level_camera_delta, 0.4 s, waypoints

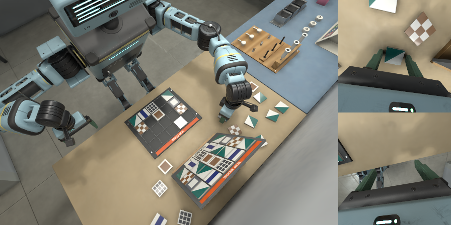R -417 685 236, 0 100 0, -76 0 -65, 105. L 221 757 339, 1 100 0, -60 0 -80, 62. Base. Camera 774, -6 90 43, 100 7 0

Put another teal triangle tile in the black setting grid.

R500500501499500500501 L500500500501501500481 B499500500
